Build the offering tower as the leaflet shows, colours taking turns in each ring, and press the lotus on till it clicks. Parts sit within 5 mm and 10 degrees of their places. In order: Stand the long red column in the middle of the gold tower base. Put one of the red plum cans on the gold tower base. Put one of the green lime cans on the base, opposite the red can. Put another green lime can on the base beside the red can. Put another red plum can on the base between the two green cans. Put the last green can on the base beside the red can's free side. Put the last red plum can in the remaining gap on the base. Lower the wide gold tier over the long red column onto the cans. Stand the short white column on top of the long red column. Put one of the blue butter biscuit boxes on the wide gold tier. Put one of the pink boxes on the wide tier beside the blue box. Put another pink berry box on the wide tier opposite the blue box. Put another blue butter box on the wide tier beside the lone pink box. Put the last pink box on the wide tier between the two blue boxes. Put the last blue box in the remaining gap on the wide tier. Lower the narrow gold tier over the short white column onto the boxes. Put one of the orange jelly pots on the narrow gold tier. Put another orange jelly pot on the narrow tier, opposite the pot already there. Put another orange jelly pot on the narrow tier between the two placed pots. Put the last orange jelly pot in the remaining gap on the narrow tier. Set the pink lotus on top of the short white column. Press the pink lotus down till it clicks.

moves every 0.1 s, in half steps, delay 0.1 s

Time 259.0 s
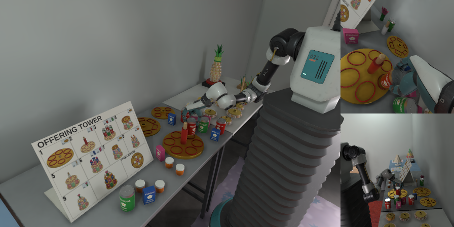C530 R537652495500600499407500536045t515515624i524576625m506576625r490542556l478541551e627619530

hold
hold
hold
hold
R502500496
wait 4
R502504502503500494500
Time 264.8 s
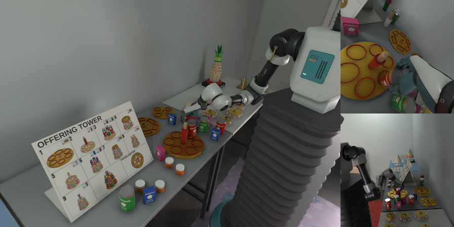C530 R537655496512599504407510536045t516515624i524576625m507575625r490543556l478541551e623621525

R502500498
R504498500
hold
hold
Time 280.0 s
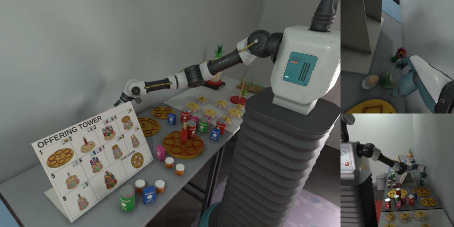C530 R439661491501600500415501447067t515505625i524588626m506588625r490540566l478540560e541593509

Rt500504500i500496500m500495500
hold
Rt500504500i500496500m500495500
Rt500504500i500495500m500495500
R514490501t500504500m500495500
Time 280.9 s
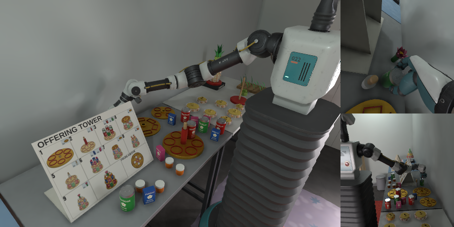C530 R439661491501600500415501447048t515513625i524577626m506576626r490540566l478540560e541593509

Rt501508499i499497499m500497499r500500499l501500499
Rt501517498i499493499m500494498r500500497l501500497
Rt501522496i499491498m500491497
R514480501t501520497i499491499r500500497l501500497
R512466501t501521496i499488498m500489497r500500497
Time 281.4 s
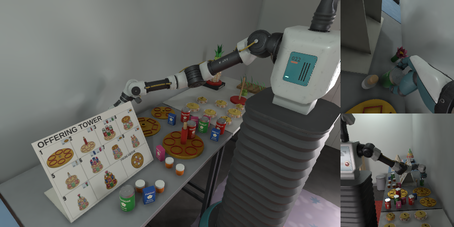C530 R439661490501600500415501447045t515515624i524577625m506576625r490540563l479540556e541593509

R510438505r500500497l500500498
R510406505r500500497l500500498
R508378505
R509366507r500501497l500501498
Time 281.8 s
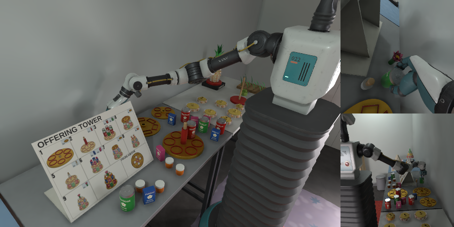C530 R439650490501600500415501447045t515515624i524576625m506575625r490540560l479540554e542590514

R509366511
R509364511
R511364511r499501499l500501498
R513366509
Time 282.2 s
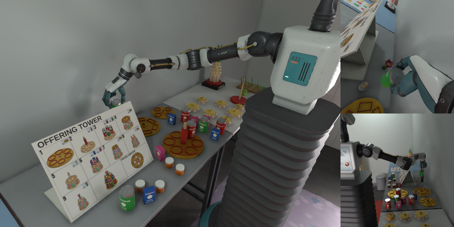C530 R439623490501600500415501447045t515515624i524576625m506575625r490541557l478541552e540573528

R514368501500504502500
R515372485r500501499
R520382464500506502500
R522394440500508502500
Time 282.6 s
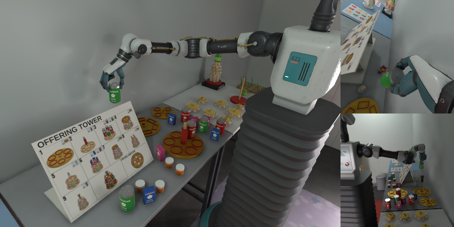C530 R439600486501600500414501448045t515515624i524576625m506575625r490542556l478542551e537564529

R524416418500510502500
R528434398500512502500
R531454384500514502500
R538472379500516500500
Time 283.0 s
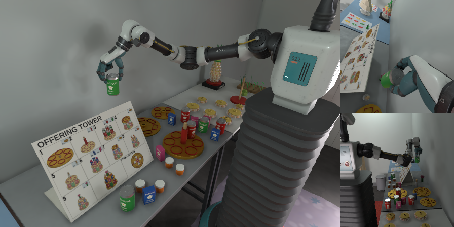C530 R443587468500600500411500455045t515515624i524576625m506575625r490542556l478542551e532576510

R544490380500516500500
R551506384500518500500
R563520391500520500500
R574530401500522500500
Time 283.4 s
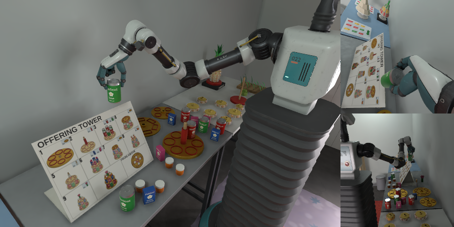C530 R451587446500600500406500466045t515515624i524576625m506575625r490542556l478542551e532588486

R586538420500524500500
R602542439500524500500
R612546464502524500500
R617550491502524500500t503521496r500501500
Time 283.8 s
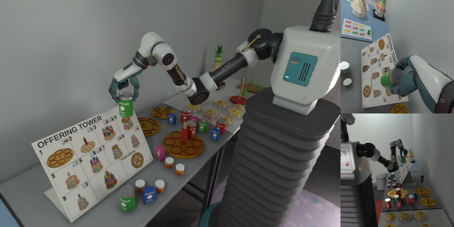C530 R468595434500600499402499481045t515515624i524576625m506575625r490542556l478542551e542601473

R613554515502522500500
R609556532500520498500
R605560542500516498500
R598564549502514498500
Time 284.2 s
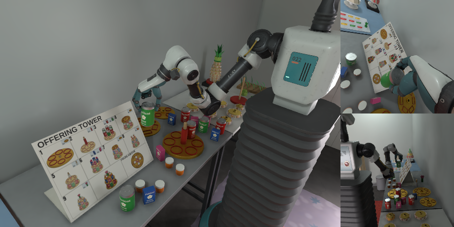C530 R488605439500600499400500495045t516515624i524576625m506575625r490543556l478542551e557614477

R593568553502512500500
R589572555502512500500
R583578554500510500500
R577586554500510500500
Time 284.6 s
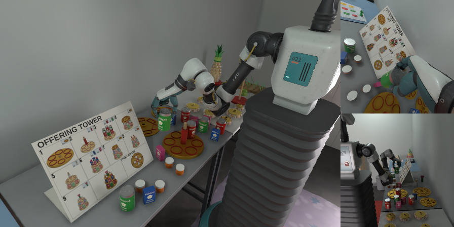C530 R504618450500600499400500503045t516515624i524576625m506575625r490543556l478542551e574621494

R570594551500508500500t500521496
R562602546500508498500
R551608537500506498500
R537612530
